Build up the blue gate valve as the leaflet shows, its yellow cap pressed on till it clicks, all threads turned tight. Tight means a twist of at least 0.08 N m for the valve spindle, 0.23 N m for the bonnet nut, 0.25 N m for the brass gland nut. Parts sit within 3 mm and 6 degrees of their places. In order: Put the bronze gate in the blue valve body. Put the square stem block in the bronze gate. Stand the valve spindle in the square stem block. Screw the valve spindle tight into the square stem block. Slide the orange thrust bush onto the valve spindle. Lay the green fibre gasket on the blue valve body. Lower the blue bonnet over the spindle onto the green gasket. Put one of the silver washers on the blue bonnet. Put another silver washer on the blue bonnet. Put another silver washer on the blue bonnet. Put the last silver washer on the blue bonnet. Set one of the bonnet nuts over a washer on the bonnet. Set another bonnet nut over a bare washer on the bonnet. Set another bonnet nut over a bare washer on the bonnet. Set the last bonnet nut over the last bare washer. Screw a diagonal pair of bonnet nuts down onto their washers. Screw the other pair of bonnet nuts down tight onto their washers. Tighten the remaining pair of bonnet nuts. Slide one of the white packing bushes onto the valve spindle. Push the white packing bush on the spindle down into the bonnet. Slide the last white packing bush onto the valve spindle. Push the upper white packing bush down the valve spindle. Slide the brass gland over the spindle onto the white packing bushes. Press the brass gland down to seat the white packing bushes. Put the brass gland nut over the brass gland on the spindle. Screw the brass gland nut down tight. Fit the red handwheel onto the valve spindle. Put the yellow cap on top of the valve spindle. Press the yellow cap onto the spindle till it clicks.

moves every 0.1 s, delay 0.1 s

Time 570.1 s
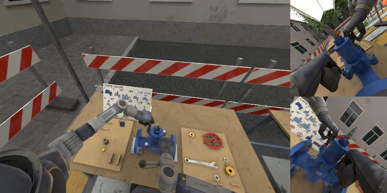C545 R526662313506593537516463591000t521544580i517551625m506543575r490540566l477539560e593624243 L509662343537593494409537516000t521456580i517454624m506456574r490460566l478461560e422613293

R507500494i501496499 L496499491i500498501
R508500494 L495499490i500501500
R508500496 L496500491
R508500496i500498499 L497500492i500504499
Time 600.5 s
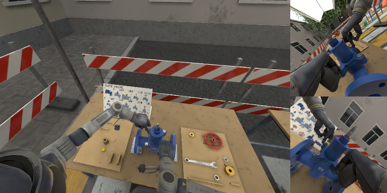C545 R525663309506593537516463592000t521544580i518545623m506543575r490540566l477539560e593624241 L503663339537593494409537516000t521456580i518455624m506456574r490460566l478461560e418614289

R505500509 L504499507
R505499509i499506502 L503499506i499496502
R506499508i499507502 L504499503
R507500501i499506502 L506500500
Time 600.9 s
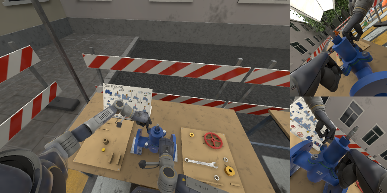C545 R526663313506593537516463591000t521544580i517547624m506543575r490540566l477539560e592625241 L505663343537593494409537516000t521456580i518455623m506456574r490460566l478461560e420612292

R508500494i499500500 L509499498i499496501
R508499493i500498500 L510499496i499495502
R509499496 L511499495i499495502
R508500496 L511499494i499495502
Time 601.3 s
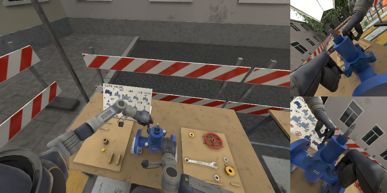C545 R529663312506593537516462591000t521544580i517551626m506543575r490540566l477539560e595623241 L507663343537593494408537516000t521456580i518455623m506456574r490460566l478461560e421612293

R506500495i501495498 L510499494i499496501
R503499496
R501499499 Li500501500
L499500500
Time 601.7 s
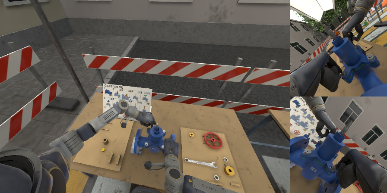C545 R531663312506593537516462591000t521544580i517548624m506543575r490540566l477539560e598621241 L511663342537593493409537516000t521456580i517450625m506456574r490460566l478461560e422613293

Ri500498500
R499500498
R499500494 L499499500i500501500
R498499491 L499499501
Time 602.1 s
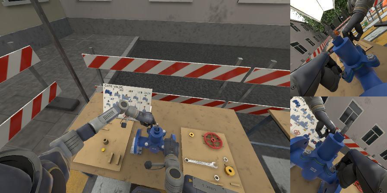C545 R531663311506593537516463591000t521544580i517548625m506543575r490540566l477539560e598621241 L511663342537593494409537516000t521456580i517451625m506456574r490460566l478461560e423613293

R498499490 L499499501
R497500489
R496500490
R495499492e499500505
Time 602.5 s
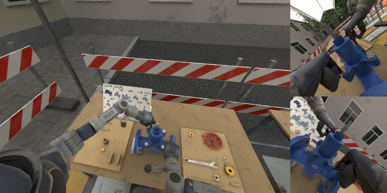C545 R531663308506593537516463591000t521544580i517547624m506543575r490540566l477539560e598620241 L510663343537593494409537516000t521456580i517453624m506456574r490460566l478461560e423613294

R494499498i500501500e496501510
R492500505e492504507 L500500499
R491500505i500501500e490506502
R491499503i499503502
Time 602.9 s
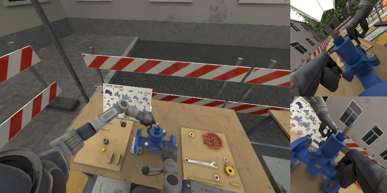C545 R528663307506593537516463591000t521544580i518542622m506543575r490540566l477539560e597621244 L510663343537593494409537516000t521456580i517453624m506456574r490460566l478461560e423613294

R494500502i499503502
R496500502i499504502
R498499505i499505502
R501499508i499506502
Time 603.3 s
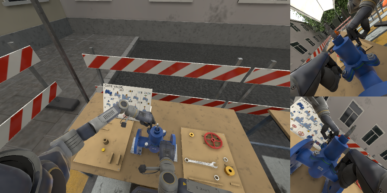C545 R525663308506593537516463591000t521544580i518543623m506543575r490540566l477539560e594623244 L511663343537593494409537516000t521456580i517453624m506456574r490460566l478461560e423613294

R503500509i499507502
R504500510i499508503
R505500509i499506502
R505499507i499507502
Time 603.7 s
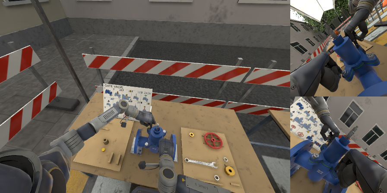C545 R525663312506593537516463591000t521544580i518546624m506543575r490540566l477539560e593624244 L511663343537593494409537516000t521456580i517453624m506456574r490460566l478461560e423613294

R506499501i499502500
R508500494i500499500
R509500493i500499500
R509500496
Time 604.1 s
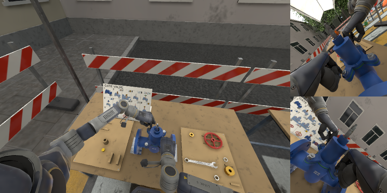C545 R527663313506593537516463591000t521544580i517549625m506543575r490540566l477539560e595622244 L510663343537593494409537516000t521456580i517453624m506456574r490460566l478461560e423613294

R508500496i501496499
R506499496
R504499499
R502500503
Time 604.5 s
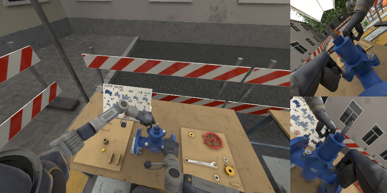C545 R531663312506593537516463591000t521544580i517548625m506543575r490540566l477539560e598620244 L510663343537593494409537516000t521456580i517453624m506456574r490460566l478461560e423613294

hold
R500499500
R500499499i500501500
hold
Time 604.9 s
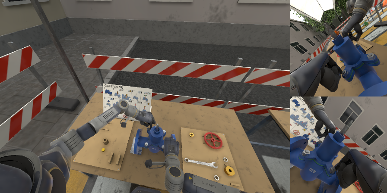C545 R532663313506593537516463591000t521544580i518547624m506543575r490540566l477539560e599620244 L510663343537593494409537516000t521456580i517453624m506456574r490460566l478461560e423613294

hold
Ri500499500 L497499494
Ri499500500 L495499489e492501494
Ri500499500 L496500488
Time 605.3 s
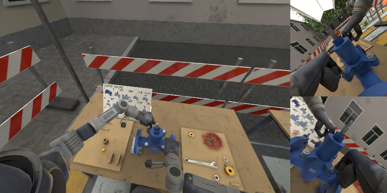C545 R532663313506593537516463591000t521544580i518548625m506543575r490540566l477539560e599620244 L510663342537593494409537516000t521456580i517453624m506456574r490460566l478461560e422613293

L497500490
Ri500501500 L496500491
L495500493i500503499
L493499497
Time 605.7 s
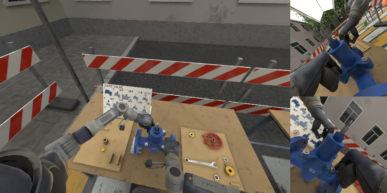C545 R532663313506593537516463591000t521544580i518547624m506543575r490540566l477539560e599620244 L509663338537593494409537516000t521456580i517450625m506456574r490460566l478461560e419614290

L490499500i500503499
L490500502
L490500503
L490499504
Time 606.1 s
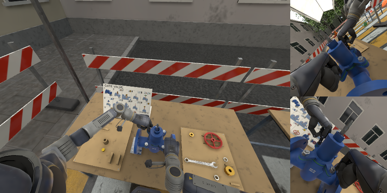C545 R532663313506593537516463591000t521544580i518545624m506543575r490540566l477539560e599620244 L506663337537593493409537516000t521456580i517452625m506456574r490460566l478461560e418614288

L491499505i500502499
L498499507
L506500508i500499500
L507499508
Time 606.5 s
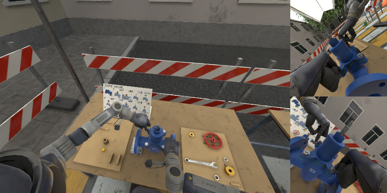C545 R532663313506593537516463591000t521544580i518545624m506543575r490540566l477539560e599620244 L503663339537593494409537516000t521456580i518455624m506456574r490460566l478461560e418614288

L504499507i499495502
L503499505
L504499504
L507499501i499496501
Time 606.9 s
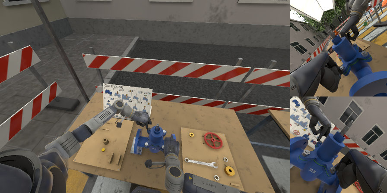C545 R532663313506593537516463591000t521544580i518545624m506543575r490540566l477539560e599620244 L504663343537593493409537516000t521456580i518456623m506456574r490460566l478461560e420613292

L509499498i499496501e502498504
L509499496e502498504
L509499496
L510499495
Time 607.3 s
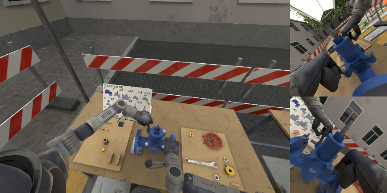C545 R532663313506593537516463591000t521544580i518545624m506543575r490540566l477539560e599620243 L507663343537593494408537516000t521456580i518455624m506456574r490460566l478461560e421612293

L510500494
L505500496i499495502
L500499500i499497501
Li500499500
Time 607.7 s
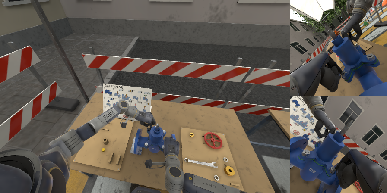C545 R532663313506593537516463591000t521544580i518545624m506543575r490540566l477539560e599620244 L511663342537593493409537516000t521456580i517452624m506456574r490460566l478461560e422612294

Li500502499
L500500500
Li500501500
L500499499i500502500
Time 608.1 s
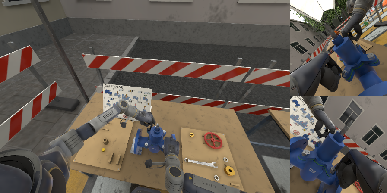C545 R532663313506593537516463591000t521544580i518545624m506543575r490540566l477539560e599620244 L510663343537593494409537516000t521456580i517452624m506456574r490460566l478461560e423612294

Li500501500
Li500499500
Li500499500
R500499499 L500499499
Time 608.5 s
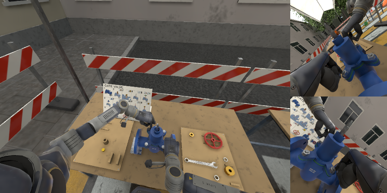C545 R532663313506593537516463591000t521544580i518545624m506543575r490540566l477539560e599620244 L510663343537593494409537516000t521456580i517453624m506456574r490460566l478461560e423612294

R500497499 L500496499
R500493499 L500493499
R500488499 L500488499i500498501
R500483499 L500483498
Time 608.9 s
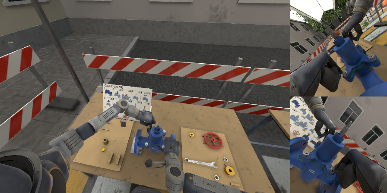C545 R532661313506593537516463591000t521544580i518545624m506543575r490540566l477539560e599620244 L510662343537593494409537516000t521456580i518454624m506456574r490460566l478461560e422612294

R500480499 L499480499
R500479499 L499479499e494491505
R500483499 L500483499e495492505
R500489499 L500489499
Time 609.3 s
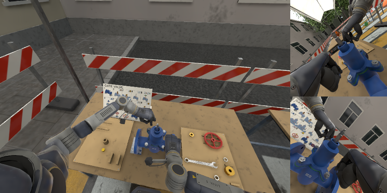C545 R532653313506593537516463591000t521544580i518545624m506543575r490540566l477539560e599619244 L510653343537593494409537516000t521456580i518452624m506456574r490460566l478461560e419610295

R500495499 L500494499
hold
hold
hold
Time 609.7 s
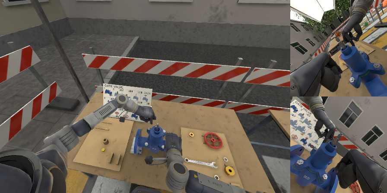C545 R532650313506593537516463591000t521544580i518545624m506543575r490540566l477539560e599620244 L510650343537593494409537516000t521456580i518452625m506456574r490460566l478461560e419608296

hold
Le503504498
Le508511494
Le512515492
Le514515492
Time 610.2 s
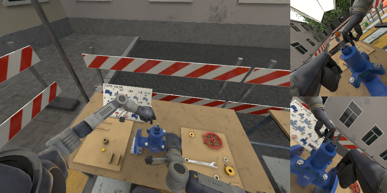C545 R532650313506593537516463591000t521544580i518545624m506543575r490540566l477539560e599620244 L510650343537593494409538516000t521456580i518452625m506456574r490460566l478461560e420611294

Le515514492
Le513511493
hold
hold
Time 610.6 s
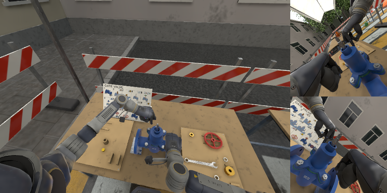C545 R532650313506593537516463591000t521544580i518545624m506543575r490540566l477539560e599620244 L510650343537593494409538516000t521456580i518452625m506456574r490460566l478461560e426617290

hold
Rt500500501i499503501
Rt500501509i498513504
Rt498489532i497534505
Rt496463543i497549501l501500500
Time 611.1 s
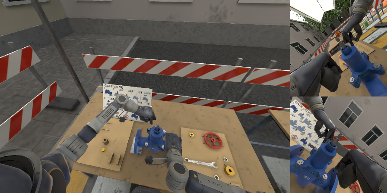C545 R532650313506593537516463591000t521544586i516553626m506543575r490540566l477539560e599620244 L510651343537593494409537516000t521456580i518452625m506456574r490460566l478461560e426617290

Rt495447531i499547496
hold
Rt499477499i501515496
Rt499491498l501500500
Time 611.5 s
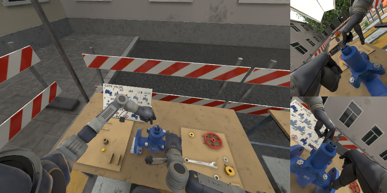C545 R532650313506593537516463591063t516494624i515600625m506543575r490540566l478539560e599620244 L510650343537593494409537516000t521456580i518452625m506456574r490460566l478461560e426617290

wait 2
Rt500499500
hold
Li499499500
Lt500500508i498491503
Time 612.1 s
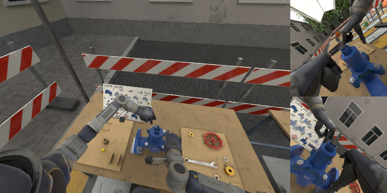C545 R532650313506593537516463591070t515488623i515603625m506543575r490540566l479539560e599620244 L510650343537593494409537516000t521456580i518452625m506456574r490460566l478461560e426617290

Lt498509529i497472504
Lt496533542i497453502
Lt495551533i499452497
Lt497546514i501466495l501500500
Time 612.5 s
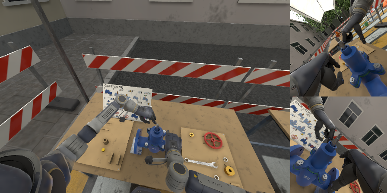C545 R532650313506593537516463591070t515488623i515603625m506543575r490540566l479539560e599620244 L510650343537593494409537516022t518474618i514419629m506456574r490460566l478461560e426617290

Lt499527500i501484496
Lt499511498
hold
hold
R499501499498504503500t500505501i500496501 L500498498499497502500t500491501i500504501
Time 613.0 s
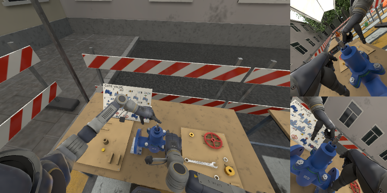C545 R532650313506593537516463591070t515488623i515603625m506543575r490540566l479539560e599620244 L510650343537593494409537516072t515512623i515395624m506456574r490460566l479461560e426617290

R498502498496508506500t500513501i500488501 L499496497496493506500t500488501i499511501
R497504498494511509500t500513501i499489500 L498495497493488509500t500486501i499512501
R496505498493514512500t500510500i500493499 L497493497492484510500t500489497i500513495
R496506498493517515500t500506497i500492489 L497492496490482511500t500489490i500512488
